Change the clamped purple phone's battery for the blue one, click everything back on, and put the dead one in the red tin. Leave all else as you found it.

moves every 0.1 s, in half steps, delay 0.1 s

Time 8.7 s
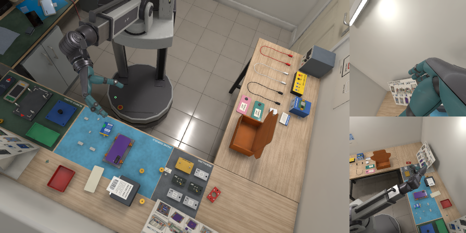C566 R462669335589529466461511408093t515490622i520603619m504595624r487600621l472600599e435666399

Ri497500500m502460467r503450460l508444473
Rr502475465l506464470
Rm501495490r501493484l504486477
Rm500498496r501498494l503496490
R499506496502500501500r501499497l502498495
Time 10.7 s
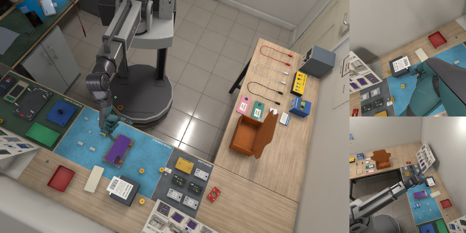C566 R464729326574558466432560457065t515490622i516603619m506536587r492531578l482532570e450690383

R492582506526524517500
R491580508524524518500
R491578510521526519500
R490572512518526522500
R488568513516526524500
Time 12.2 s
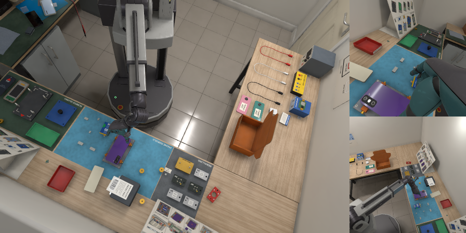C566 R452782336493592462407507535065t515490622i516603619m506536587r492531578l482532570e480732374

R496548501500506508500
R498538499
R500520500
hold
R498500499
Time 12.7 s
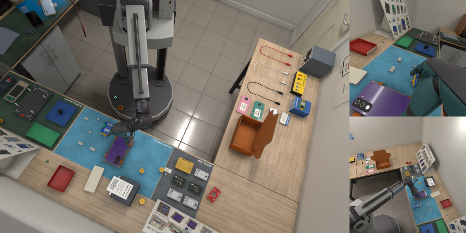C566 R451793337483591461408500539065t515490622i516603619m506536587r492531578l482532570e483743373

hold
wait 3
R497500497
hold
hold
R500516494t500501500
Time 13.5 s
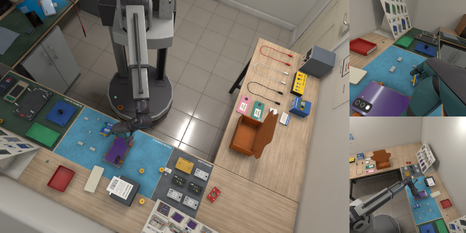C566 R451793337483591461408500539065t515490622i516603619m506536587r492531578l482532570e483743373

R502532488t500504500i500497501
R505542483499500497500t500515502i500487503m500499499r500500498l501500499
R507548479499502497500t500501500i500499500m501500500r500500499l500501500
R504550480t500503500i500498500m501500500
R503544484499500497500t500495499i500505499m500500501
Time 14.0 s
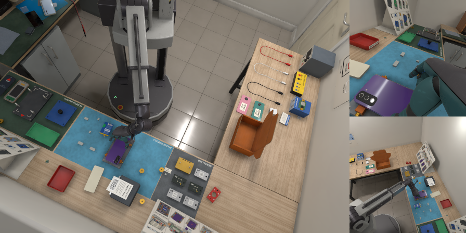C566 R452802333484591461408501540052t515499623i516595621m506536586r492531578l482532570e484751369

R501534490
R499524496l501500501
R498512499
hold
hold
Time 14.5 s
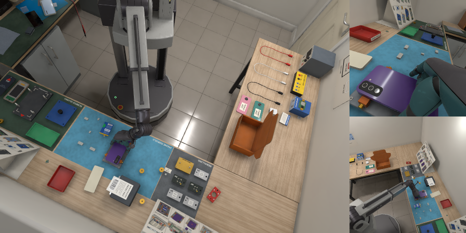C566 R452810331485590460408502540059t515494622i516600620m506536587r492531578l482532570e484758367

hold
Rt500503500i500497501
Rt500504500i500496501
Ri500496501
Rt500504500i500496501
Rt500504500i500499501
Rt500504500
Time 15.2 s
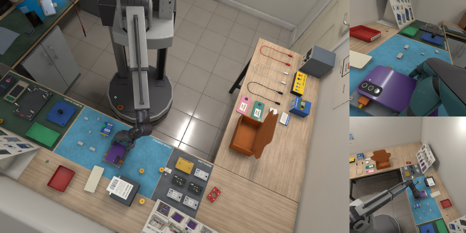C566 R452810331485590460408502540052t515499622i516595621m506536587r492531578l482532571e484758367

Rt500504500i500498501
Rt500504500i500496501
Rt500499500i500496501
Rt500499500i500499500
Rt500514500i500487502m500500498r500499498l501500498
Rt501529498i501472501m500498496r500499496l501499496
Rt502539494i502462498m500498496l502499496
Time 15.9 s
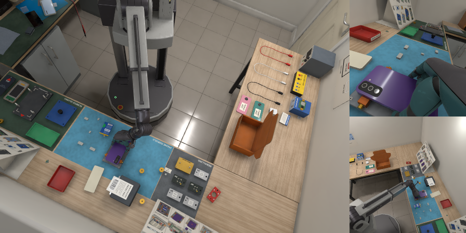C566 R452810331485590460408502540046t515503622i516591622m506536586r492531577l482532570e484758367

Rm500498496r500499496l502499496
Rt503539492i503462497m500498496r500499496l502500496
R501498498m501498496r500499496l501499496
Rm501499496r500499496l501499496
R499496497m501499496r500499496l500499496
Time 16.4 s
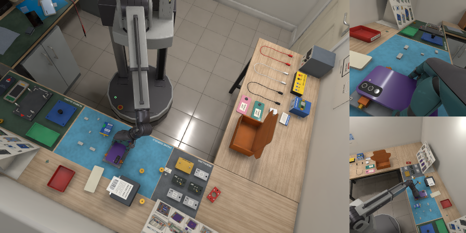C566 R452810331485591460408502540042t515504622i516590622m507533580r492530572l484531563e484758367

R498494499t503538493m500499496r500499496
R498494499500500500500m500499496r500499496l500500498
R500492500m500499496r500499496l501501498
R500492500
R500494500m500500497r500500497l500501498
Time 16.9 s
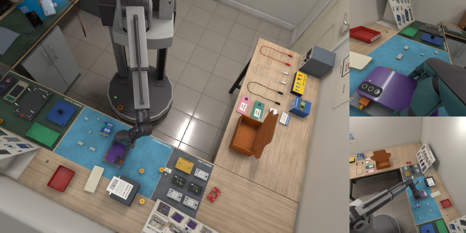C566 R452809331484590460409502540042t514504623i516590622m507531574r492528567l483530558e484757367

R498496499
hold
Rt504539492i501462497m500501498r500501498
hold
hold
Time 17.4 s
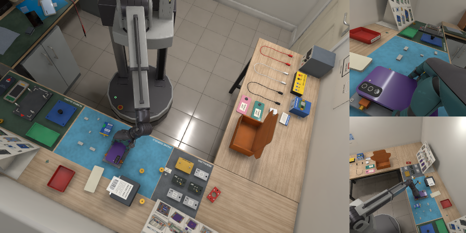C566 R452808331485591460409502540042t515504623i516590622m507532571r492529565l483531556e484756367

R498492499
R498484499
R501480498
R501480498
R498488499
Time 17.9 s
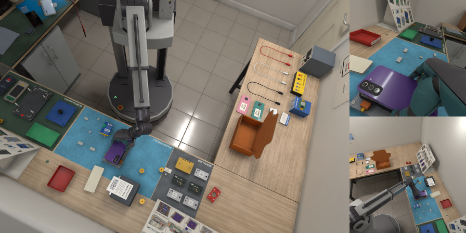C566 R453804331485591460408502540042t516504623i514590622m507532570r492529564l483531556e484753367

Rt501539492r499500499
hold
hold
R481500500t500535494i503466499
R461500504t500532495i503469499
R443500507500498500500t500530496i503470500
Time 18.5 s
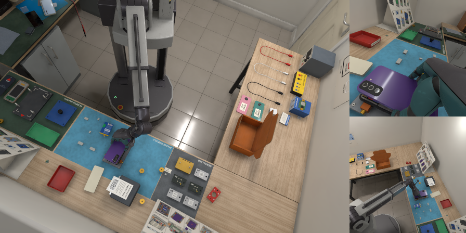C566 R451803331485590460409502540042t515504623i514590622m507532570r492529564l483531556e483752367

R428500509501498503500t501528496i503472500
R415500509501498503500i502473500
R407500510t502527497i502474501
R402502511500498500500t501526497
R407504510501496503500i501475500
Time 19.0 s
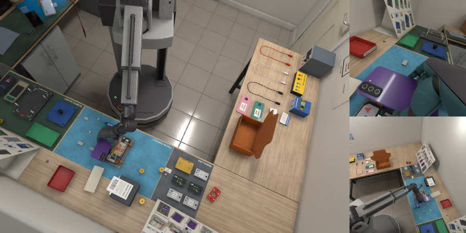C566 R430803334485591461408501539043t514504622i516591622m507532570r492529564l483531556e465752370

R417514510
R431528508t502527497i500478500
R446534506t503527497
R458534506
R474530502500500500500
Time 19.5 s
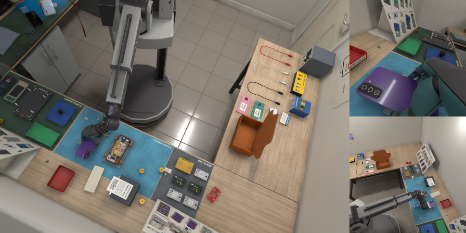C566 R409809337484591461407500537043t514502622i515589622m507532570r492529564l483531556e448757372

R490522499
R498512499
hold
Rt500526497
hold
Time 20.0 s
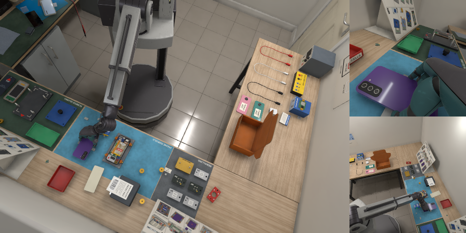C566 R406813337485591461407501537043t516502622i515589622m507532570r492529564l483531556e445761373

Rt499520499i501484501r500500499
Rt500507500i501495501
Rt500499500i500501500r499500500
Rr499500500
Rt500499500r499500500
Rt500499500i499500500r501500500
Rt500497500i500502500
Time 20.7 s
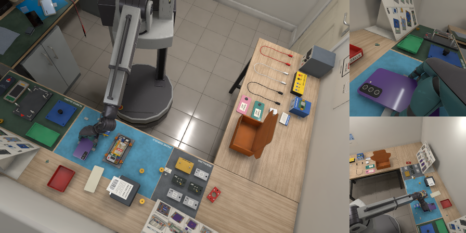C566 R406813337485591461407500537046t516501622i515591622m507532570r491529565l483531556e445761373

Rt500493500i501507499m500501505r500500503l500500502
Rt499490499i501510497m499502510r499501507l500500507
Rt499490499i501507498m499502511r499501505l500500510
Rt499496499i500503499m499503510l500500506
Rt500502500m500502507r500501503l500500506
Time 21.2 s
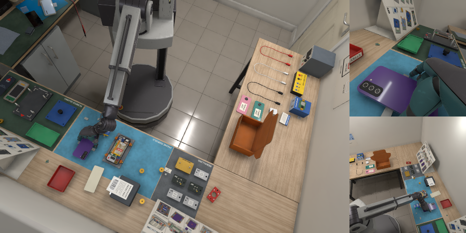C566 R406814337485591461407500537062t515490621i516601619m506534580r491530571l483531563e445761373

Rm500502505r500501503l500500505
Rr500501503
Rr500501503
Rt500501500m500500501r500501503l500501502
hold
R498498499r500500501l500501502
R498496499l500501502
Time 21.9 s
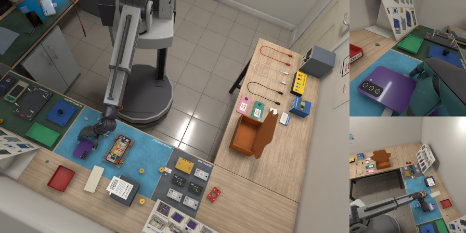C566 R406814337484591461407500537060t515494622i516600619m506536587r491532578l482531569e445761373

R500484500
R503472499
R511462497
R523458499
R535464501
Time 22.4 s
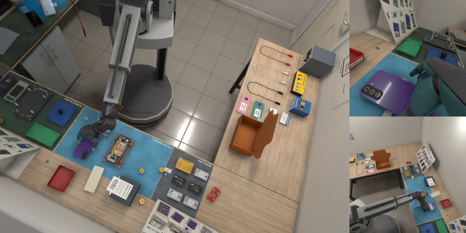C566 R407808337484591461407500537059t515494622i515600619m506536587r491531578l482532570e446756373

R542470499
R538478499
R528486498
R513494498
R503498499
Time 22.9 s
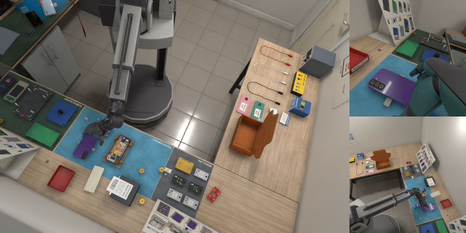C566 R416800337484591461407500537059t515494622i515600619m506536587r491531578l482532570e454749374

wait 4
Rt500498501i500501500
Rt499497500i500502499
Rt500497500i500503499
Rt500498500
hold
hold
hold
R518500502t500502500i500498501
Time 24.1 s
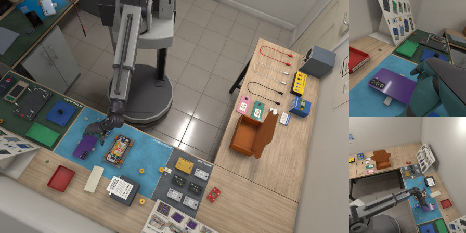C566 R417800337484591461407500537065t515490622i515603618m506536587r491531578l482532570e454749374

R537502503503500499500t500505500i500495502
R543502503503502497500t500509500i500492502
R545502504503502497500t500510500i500491503
R547502504503502497500t500510499i500491501
R546502506t500511492i500491496
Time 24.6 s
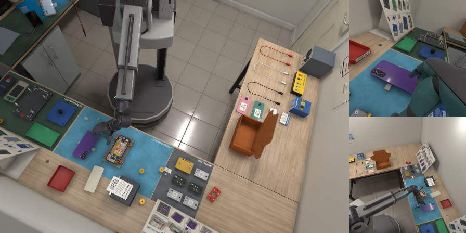C566 R428800339485592463408501538051t515500622i516595621m506536587r491531578l482532570e462749374

R547502504503500497500t500511487i500491490
R545502504503500497500t500509487i500490486
R545502504503502497500t501509490i501490487
R547502504503502497500t501509494i501490492
R547502504503502497500t501510496i501490497
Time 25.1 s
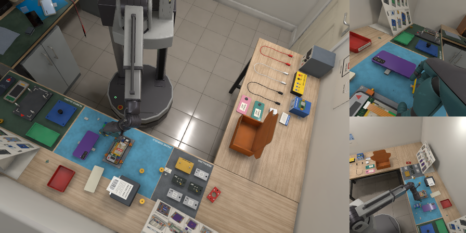C566 R441800340487593465408502539027t516516607i516579607m506536587r491531578l482532570e472748374

R545504504503502497500t501511497i501490499
R539508504503500497500t501511499i501490500
R533512502503500497500t500506498i501493497m500500499r500499498l501500499
R518516502t500497500i500499500m500501500r500500499l501500500
R504518499t500498500i500498500
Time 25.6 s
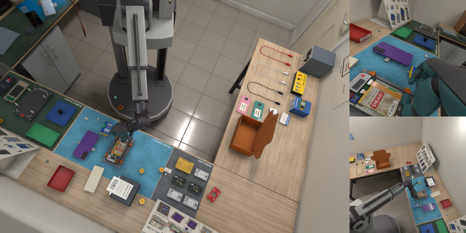C566 R452803341489594467409503541006t517530604i518565604m506536586r492531578l482532570e481749374

R500518500t500500501i500499501m500500501
R498516499t500503500
R498510499t501503499i501496499
Rt502513494i503487493m500499497r500499497l501500498
Rt500501500i500501500m500501500r499500500l500501501
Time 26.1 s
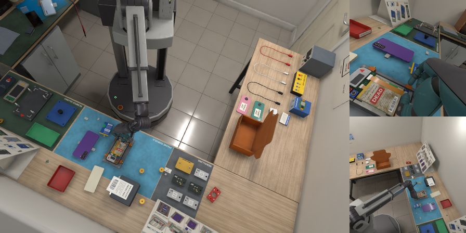C566 R452806342489594468409503540005t518530604i518563604m506536587r492531578l482532570e482752374

Rt500499501i499504501m500501500
R499502497t499495503r500500501
R499512497m500500501
R499522497
R499524496
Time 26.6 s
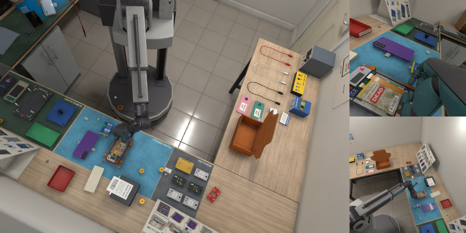C566 R452808341489594468409503540005t518531604i518564604m506537587r491531578l482532570e482753373

R501522498
R500518500
R498512499
R499506497
hold
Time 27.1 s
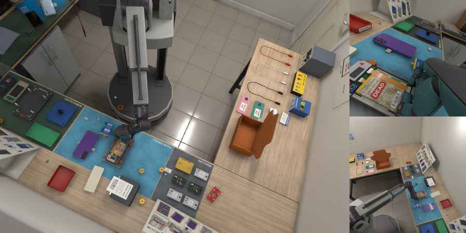C566 R452812341489594467409503540004t518531604i518564604m506537587r491531578l482533571e482758373

Ri500500501
Ri499501501
Rt500501501i500499501
Rt499505500i500496500
Rt500505500
Ri501496499
Ri500500501
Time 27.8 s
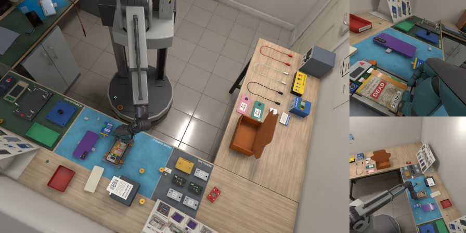C566 R452812341489594467409503540000t518535603i519561604m506537587r491531578l482533571e482758373

Rt499502500i500501500
Rt499499500i500499500
Rt500501499i501496498m500499498r500499498l501500499
Rm500498496r500499496l501499497
Rt500502499i501495498m500498496l501499496
R499502497t500503499m500498496r500499496l501499496
R499500497t500504499i501494498m500498496r500499496l501499496
Rt500504498m500498496r500499496l501500497
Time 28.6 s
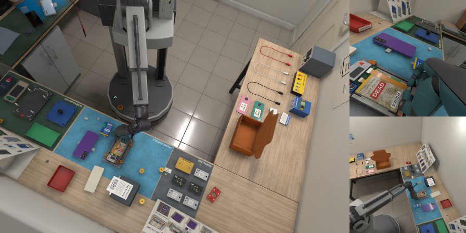C566 R452813341489594468409503541000t518536603i519560604m506535583r492530575l482531567e482758373

Rt500506497i501493496m500499496r500499496l501500497
R499498496t500507497i501492496m500499496r500499496l501500497
hold
R501498498t501508496i502491495m500499496r500499496l501500497
R501496498t501508495i501490494r500500496
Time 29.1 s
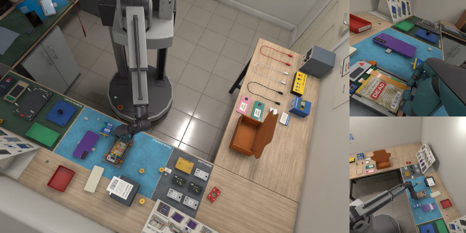C566 R452812341489594468409503541000t518536604i519560604m507533577r492529570l483531561e482758373

Rt501509495i501489494m500500496r500500496l501500497
hold
R501498498m500500497r500500497
R501496498
Rt501507495i502491494m500500497r500500497l500500499
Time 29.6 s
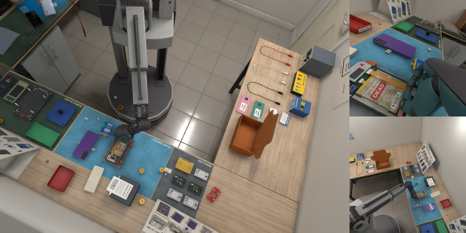C566 R452812341489594467409503540000t518537604i519559604m507532572r492529566l483531558e482757373

Rt500505497i501494497
Rt500504497i501495497m500500499
Ri501496498r499501499l501500501
Rm500500501
R498498499
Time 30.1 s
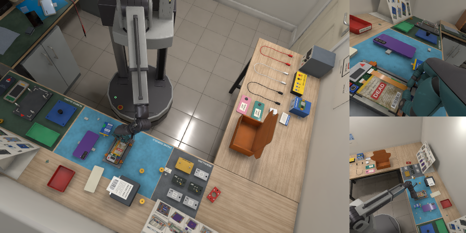C566 R453811341489594467409503540000t518536604i519558604m507532570r492528564l483531557e482757373

R498492499
R499484497
R499478497
R498476499
hold
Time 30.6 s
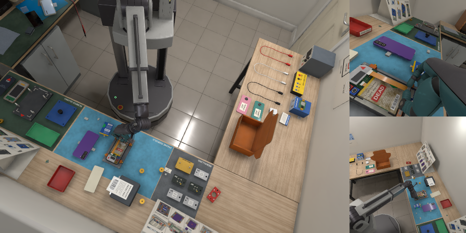C566 R452808341489594468409503540000t518536604i519558604m507532571r492529564l483531557e482754373

R498496499
hold
hold
R518500502497500501500
R540500506i500497498m500501502r500501500l501500502
R560500510497500503500t500503498m500501503r500500501l501500503
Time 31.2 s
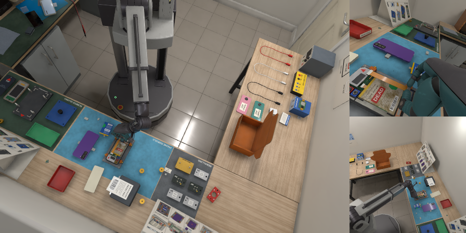C566 R454806341489594467409503540000t518536604i519558604m507532571r492529564l483531557e484752374

R574502511497500503500i500498499m500501504r500500502l501500504
R580502513497500503500m500500504r499500502l501500504
R580504513497500503500i500497498m500500503
R566520510t500503498i501496498
R546536508499500502500t500504498
